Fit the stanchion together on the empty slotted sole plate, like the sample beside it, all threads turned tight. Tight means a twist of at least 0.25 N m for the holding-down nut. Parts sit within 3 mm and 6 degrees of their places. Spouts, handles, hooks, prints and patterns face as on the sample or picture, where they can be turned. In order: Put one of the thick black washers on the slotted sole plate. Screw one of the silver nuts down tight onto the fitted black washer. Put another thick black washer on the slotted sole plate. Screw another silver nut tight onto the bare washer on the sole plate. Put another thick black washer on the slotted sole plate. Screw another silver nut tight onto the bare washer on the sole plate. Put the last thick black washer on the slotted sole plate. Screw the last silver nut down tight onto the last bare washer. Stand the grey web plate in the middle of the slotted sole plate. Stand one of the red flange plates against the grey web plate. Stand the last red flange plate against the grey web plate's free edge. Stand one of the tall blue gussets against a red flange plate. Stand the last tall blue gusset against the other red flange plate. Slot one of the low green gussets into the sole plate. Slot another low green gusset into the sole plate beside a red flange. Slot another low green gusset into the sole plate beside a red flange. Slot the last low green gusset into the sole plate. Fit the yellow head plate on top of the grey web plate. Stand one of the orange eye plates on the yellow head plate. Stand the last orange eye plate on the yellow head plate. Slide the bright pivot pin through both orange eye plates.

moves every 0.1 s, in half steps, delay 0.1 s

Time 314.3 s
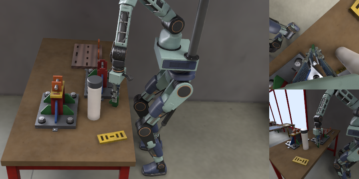C534 R499757604500600500467500406009e511616656

hold
hold
R500482500
R501464503500502500500
R501446513500510500500
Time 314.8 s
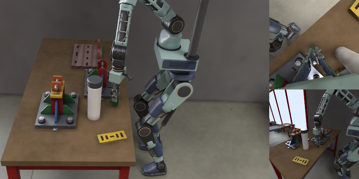C534 R499755605500600500467500406009e511615656

R503440525500520500500
R502448537500542500500
R504462543500564500500
R500476540500576500500
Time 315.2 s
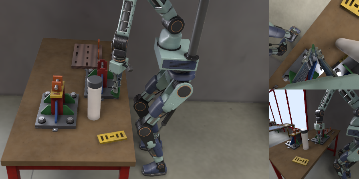C534 R500744611500600500445500416009e517607663

R499486535500580500500
R498492532500582500500
R498492532501580498500
R497494531500580500500
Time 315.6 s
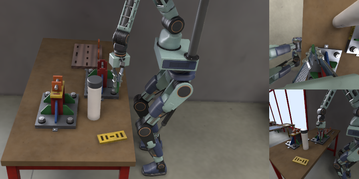C534 R500741618500600500407500462009e524601665

R496496533500582500500
R496496533500582500500
R493496533500582500500
R494498532500582500500
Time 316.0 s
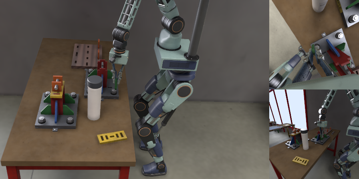C534 R499740625500600500403500523009e529598665

R492500531500582500500
R490500531500582500500
R490502531500582500500
R485506538500584500500
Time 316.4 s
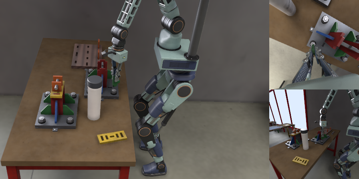C534 R497741632500600500434500575009e532596664

R482510543501582498500
R479522544501568498500
R480534539500552500500
R487532525501528503500
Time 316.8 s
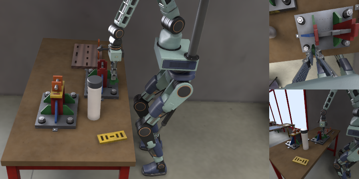C534 R493745641501600500484500599009e530598663

R495522511
R501510503500502500500
hold
R500498500
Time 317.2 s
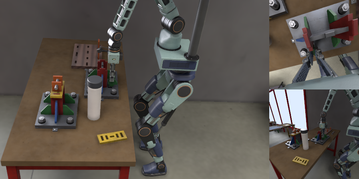C534 R492749643500600500493500600009e526600661

hold
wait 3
R493504500
R488508500501498498500
R491510499
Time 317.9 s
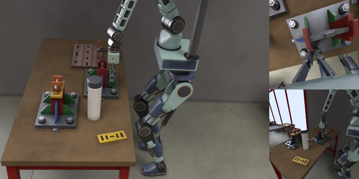C534 R491750643500600500493500600009e526601661

R496510500
R500512500499500502500
R500514500
R500516500
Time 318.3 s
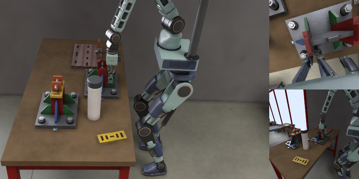C534 R490752643501600501492499600009e523603660

R500514500
R500508500
hold
hold
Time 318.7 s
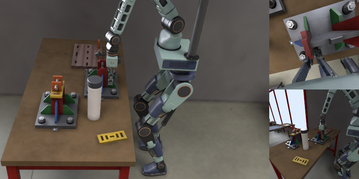C534 R490755643501600501492500600009e521605660

R502504501500500500515
hold
R500502500
hold
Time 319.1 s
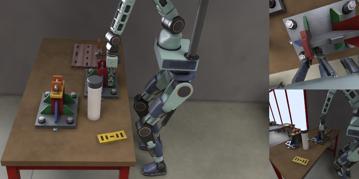C534 R490756643501600501492500600022e521605659

R500494500
R500478500
R500458500500500500540
R503442495500498500540
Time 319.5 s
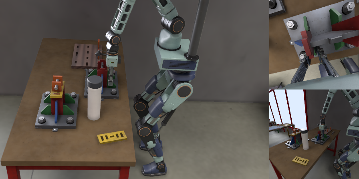C534 R490754643501600500492500600024e522604660

R510440485500494500540
R524456456500486500540
R539480428500480500531
R544500412500478500500
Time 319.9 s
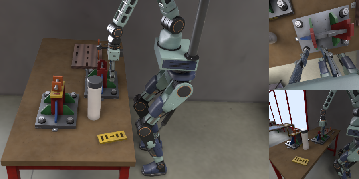C534 R492742639501600500486500599058e531597663

R545510408500478500500
R543514404500480500500
R539516402500484500500
R535516401498486499500
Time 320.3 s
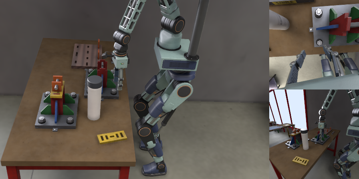C534 R502743619500600501471499596075e535599653

R533516400498488499500
R529516400499490502500
R524518396499492502500
R517518399
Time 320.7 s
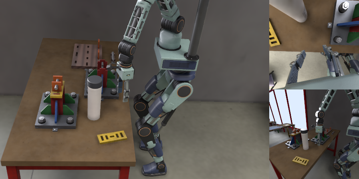C534 R509747598500600501462499593075e537606640

R510516399498498499500
R501516398
R493516396497502501500
R484518399497504501500
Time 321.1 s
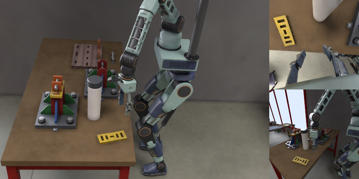C534 R511751575500600501460499592075e537616628

R473516402497504501500
R462518407497506501500
R454518412497508501500
R452518427497506501500
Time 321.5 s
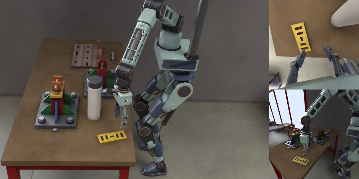C534 R506755554501600501463499593075e535631617

R454516442497504501500
R468516465
R485516483
R494508494498500503500
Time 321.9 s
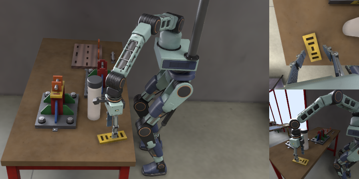C534 R497759542501600501466499594075e532648611

hold
hold
hold
R500500500
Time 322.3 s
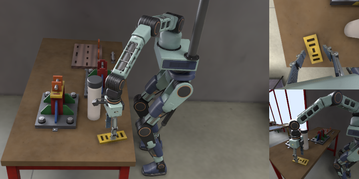C534 R496760541500600500466500594075e532649611

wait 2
R510510499501500498500
R517522499
R513530499
R503528499
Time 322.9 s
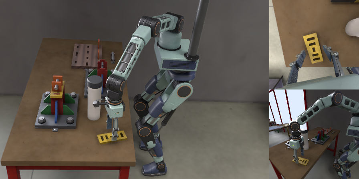C534 R498762541500600501466500594075e532650610

R498518499
R500510500
hold
hold
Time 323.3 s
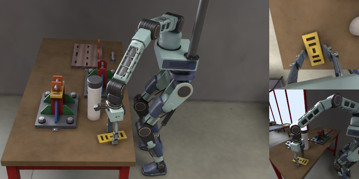C534 R499766541500600501466500594075e532653609

R500500500500500500471
hold
hold
hold
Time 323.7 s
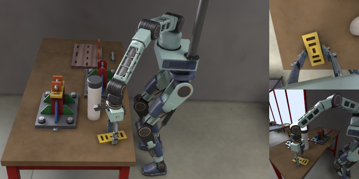C534 R499766541500600500466500594062e532653609

hold
hold
hold
hold
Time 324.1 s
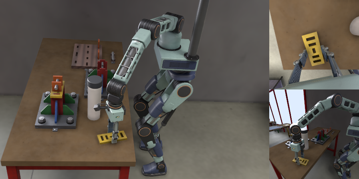C534 R499766541500600501466500594057e532653609

hold
hold
R504486509
R508472521
R516454546498492499500
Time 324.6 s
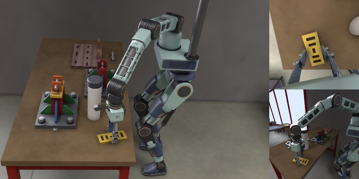C534 R499766542500600501466499594057e532652610

R525442573498480499500
R531444593500470500500
R531450596503464499500
R527456598503452499500
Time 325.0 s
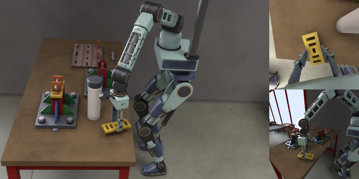C534 R504757556500600499454501589057e533631618

R525454599503442499500
R523452602503440499500
R519454600503442499500
R514456601503442499500
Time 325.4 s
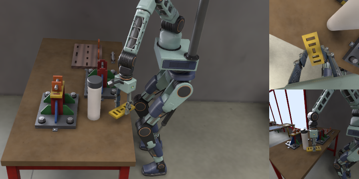C534 R510748577500600499423500564057e534613633

R508456602503442499500
R504456602501448498500
R498456603501450498500
R489454602503452499500
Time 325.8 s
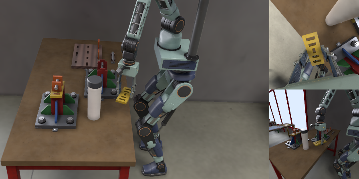C534 R512739599500600499404500527057e534601650

R481456600503456499500
R474456600503462499500
R466458597501472498500
R454462594501484498500
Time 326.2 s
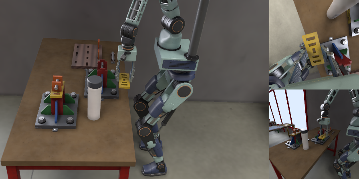C534 R508731621501600499400501493057e538592668

R445468590503492499500
R442476577502502501500
R445484560502508501500
R457490541502510501500
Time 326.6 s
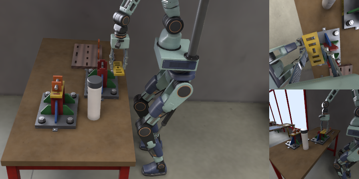C534 R498725640502600500401501486057e541589679

R472496525500508500500
R487496509
R497496501500502500500
hold
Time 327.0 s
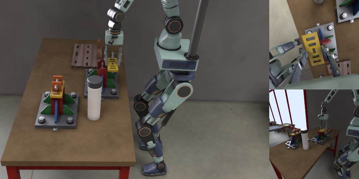C534 R491724646502600500400502491057e539590681

hold
R500494500
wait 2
R486496507
R469496518499500502500
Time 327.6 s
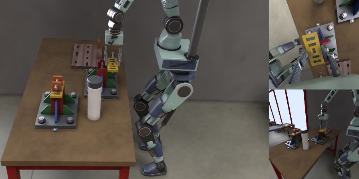C534 R491724646502600500400502492057e539590681

R455500530
R448502533
R453504529
R462504523501500503500
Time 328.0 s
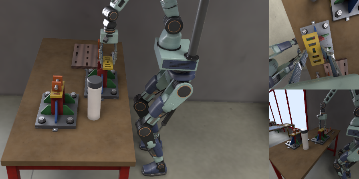C534 R482725651501600499400501492057e534592683

R479500515
R490496508
hold
R500496500
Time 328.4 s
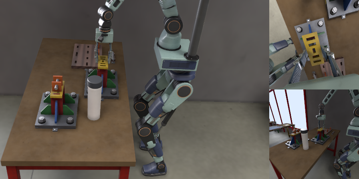C534 R477726655500600499400500492057e531593684

hold
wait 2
R501498498
R501502498
R501504498
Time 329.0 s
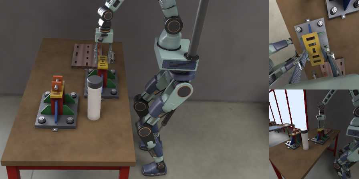C534 R477727655500600499400500492057e530594684

R500506500
R500510500
R500514500
R502510501
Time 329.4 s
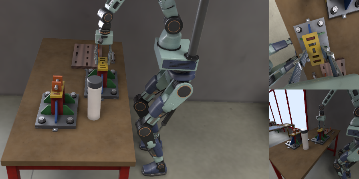C534 R477730654500600499400500492057e529595683

hold
hold
hold
R500504500500500500514
